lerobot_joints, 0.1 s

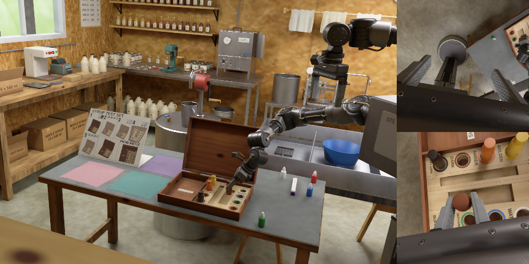R joints 39 65 -59 99 -52 -51 -41, 516 -540 109, 45 -35 -82, -62 -79 -1, 29. L joints 159 -17 -138 70 -17 83 -152, 452 -70 653, 0 0 -100, 0 -100 0, 110. Torso joints 859. Base. Camera 1311 874 924, -38 -87 -32, -92 38 6
{"right_j1.pos": 39.4, "right_j2.pos": 65.3, "right_j3.pos": -59.4, "right_j4.pos": 99.0, "right_j5.pos": -52.1, "right_j6.pos": -50.5, "right_j7.pos": -40.8, "right_grip.pos": 27, "left_j1.pos": 159.4, "left_j2.pos": -16.9, "left_j3.pos": -138.1, "left_j4.pos": 70.1, "left_j5.pos": -17.0, "left_j6.pos": 83.4, "left_j7.pos": -152.4, "left_grip.pos": 100, "t1.pos": 859.4, "forward.pos": 0.0, "left.pos": 0.0, "turn_left.pos": 0.0}

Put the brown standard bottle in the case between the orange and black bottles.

{"right_j1.pos": 41.4, "right_j2.pos": 62.9, "right_j3.pos": -58.9, "right_j4.pos": 91.9, "right_j5.pos": -52.5, "right_j6.pos": -49.6, "right_j7.pos": -42.1, "right_grip.pos": 24, "left_j1.pos": 159.4, "left_j2.pos": -16.9, "left_j3.pos": -138.1, "left_j4.pos": 70.2, "left_j5.pos": -17.0, "left_j6.pos": 83.4, "left_j7.pos": -152.4, "left_grip.pos": 100, "t1.pos": 859.4, "forward.pos": 0.0, "left.pos": 0.0, "turn_left.pos": 0.0}
